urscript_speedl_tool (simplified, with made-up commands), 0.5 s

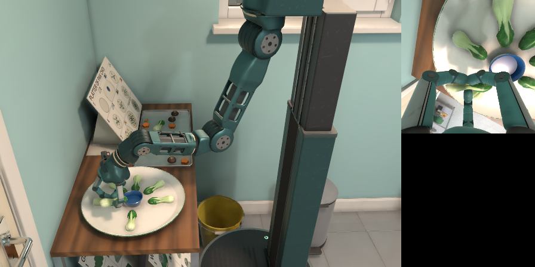R -285 876 968, -18 98 -7, 98 18 3, 13, tips 0 -9 136, 5 3 136, -25 15 137. Base. Camera 935, 0 54 84, 100 -1 0

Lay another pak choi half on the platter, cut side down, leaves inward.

speedl(in_tool([-0.020, 0.001, 0.073, -0.31, 0.09, -0.28]), a=5)
rq_move(254)
set_thumb([0.000, 0.000, 0.000])
set_index([0.000, 0.000, 0.000])
set_middle([0.000, 0.000, 0.000])
set_base([0.000, 0.000, 0.000])
